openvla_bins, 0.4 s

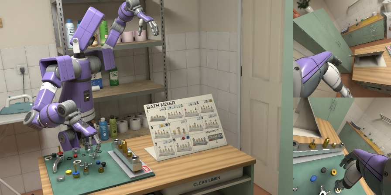R -263 241 1496, 7 97 24, 89 5 -46, 45, tips 15 18 125, 24 77 126, 6 77 125, -10 40 66. L 4 -400 1973, 6 97 24, -83 -8 55, 96, tips 15 12 123, 21 -106 124, 4 -106 125, -13 -107 122. Base. Camera 704, -7 -97 -24

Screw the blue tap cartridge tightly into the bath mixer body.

87 153 96 131 173 140 71 128 131 128 128 124 128 128 124 127 128 128 127 128 128 128 128 128 128 255 128 128 128 128 128 128 128 128 128 128 128 128 128 128 128
